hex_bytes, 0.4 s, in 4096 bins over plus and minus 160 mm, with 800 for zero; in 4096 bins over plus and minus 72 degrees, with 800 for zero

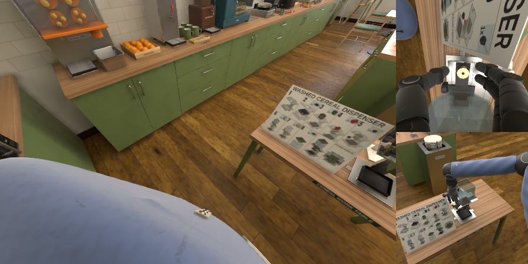R 799 471 297, 4 100 -4, 74 0 67, 58, tips 0 -40 176, 15 39 178, -15 41 178. Base. Camera 684, -1 78 62, 100 1 0

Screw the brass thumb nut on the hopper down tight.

7FE7E67F180080080089C8007F47FA8008008008007D77FB800800800
